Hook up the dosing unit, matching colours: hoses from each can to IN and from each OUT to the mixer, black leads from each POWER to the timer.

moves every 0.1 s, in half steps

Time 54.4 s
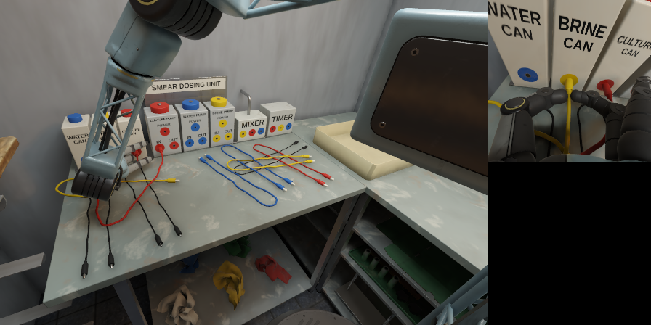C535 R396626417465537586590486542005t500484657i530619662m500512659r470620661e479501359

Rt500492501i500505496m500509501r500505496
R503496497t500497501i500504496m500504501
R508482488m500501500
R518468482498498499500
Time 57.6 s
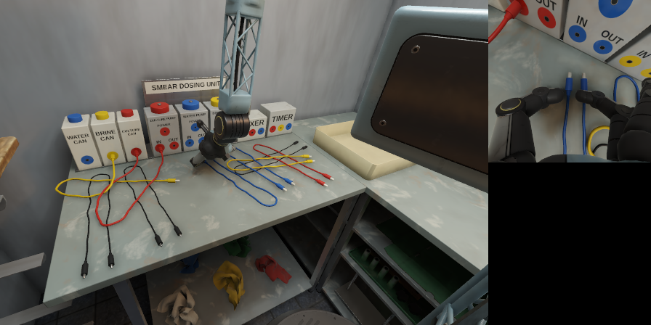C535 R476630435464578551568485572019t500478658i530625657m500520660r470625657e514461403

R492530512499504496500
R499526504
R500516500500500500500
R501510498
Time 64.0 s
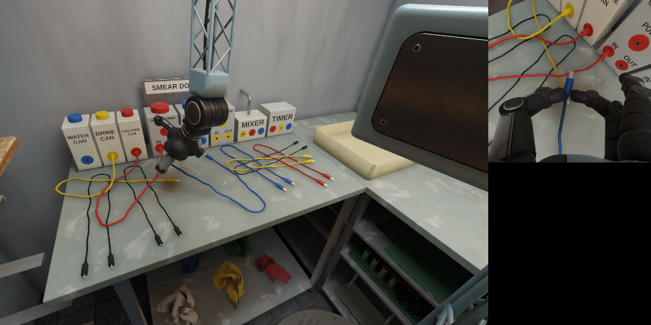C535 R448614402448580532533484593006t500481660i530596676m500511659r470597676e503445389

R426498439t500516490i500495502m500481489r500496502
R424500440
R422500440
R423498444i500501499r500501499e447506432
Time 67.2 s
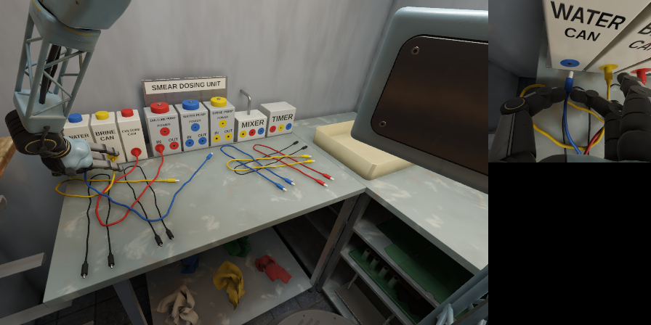C535 R380626403484580557589486543005t500482661i530595676m500510661r470594677e469487343

Ri500523486r500523487
Ri500522486r500522486
Ri500520484r500520486
Rr500513489
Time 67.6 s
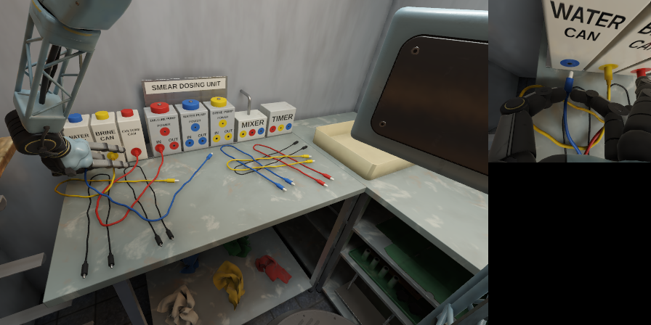C535 R380626403485580557589486543005t500482661i530621660m500510661r470621660e469487343

Ri500508493
hold
hold
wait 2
R494496505500496500500
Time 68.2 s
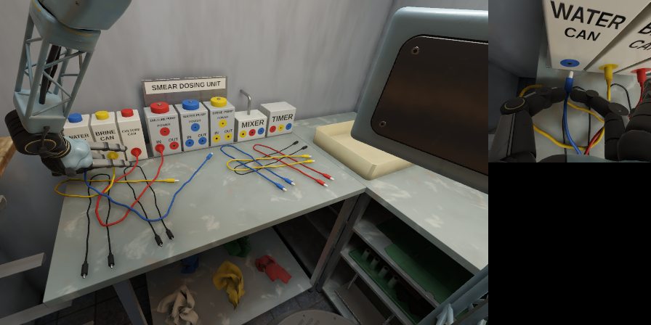C535 R380626403484580557589486543005t500482661i530626655m500510661r470626655e469487343

R488494511498494499500
R490496514
R494500513
R495500509
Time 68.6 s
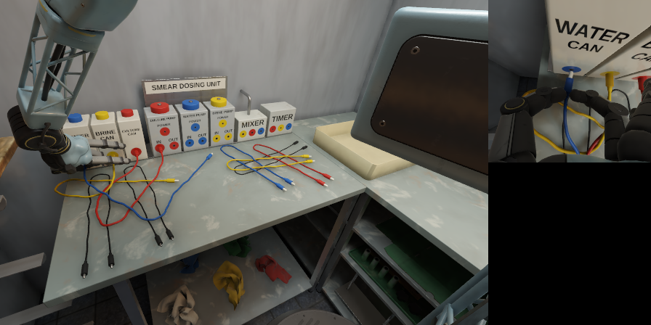C535 R378625405483581556588486546005t500482661i530626655m500510661r470626655e470489345

R495500509
R501500511
R505500512
R504498514
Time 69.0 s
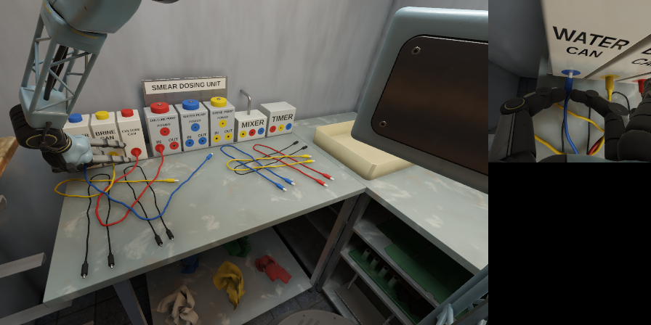C535 R378626406483581556588487546005t500482661i530626655m500510661r470626655e471489346

R501498517
R497498516
R497498516
R499496516
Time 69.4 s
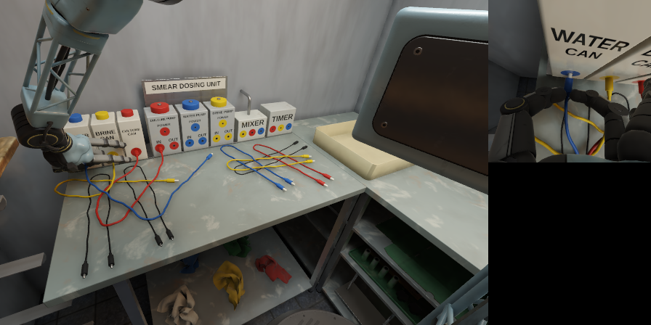C535 R378626407483581556588486546005t500482661i530626655m500511661r470626655e471490347

hold
hold
R499500510
hold
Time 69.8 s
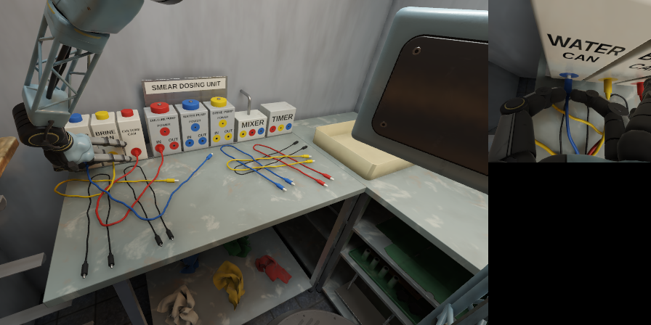C535 R378625408483581556588486546006t500482661i530626655m500511661r470626655e471490347

R500500508
hold
hold
R503500503t500512493i500499501m500484491
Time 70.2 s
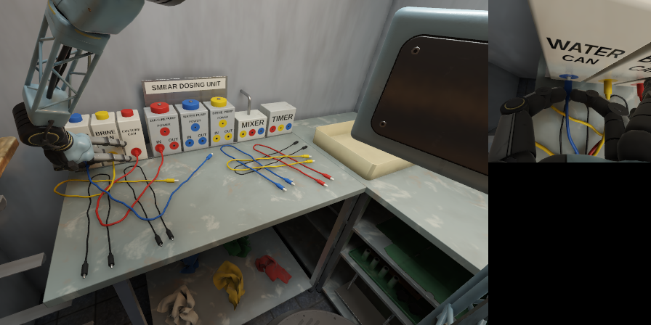C535 R378625409483581556588487546006t500482661i530626655m500511661r470626655e471490347

R504500499t500504498i500500501m500495498
Rt500499500i500500499m500500499
R504502499502500501500i500500499m500501500
R503504497515498506500t500498500
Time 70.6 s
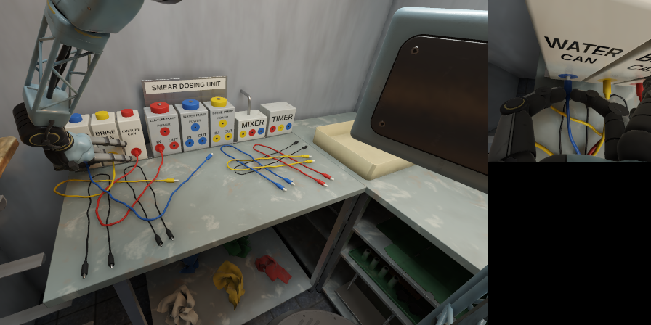C535 R378625409483581557588487546007t500481661i530625656m500511661r470626655e471490347

R502506492530498513500i500501500m500502500
R503506488537498517500t500496500m500504500e472524390
R503504488538496519500t500495499m500507499r500499501
R503502490542496521500t500499498i500498501m500505499
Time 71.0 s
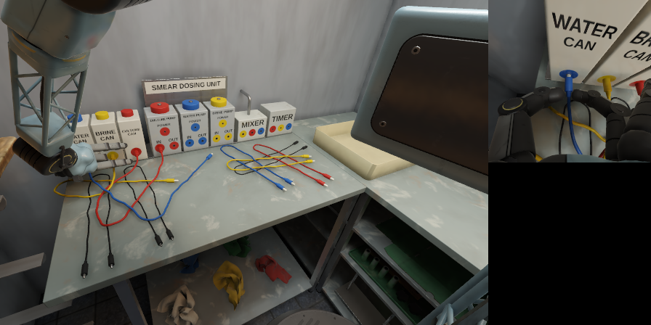C535 R379626407473563573588486545013t500478661i530627655m500515661r470626655e466494327

R503504490544498521500t500502497i500498502
R498504491539498518500i500499501r500499501
R498502493526498512500t500503499
R501502496512498508500
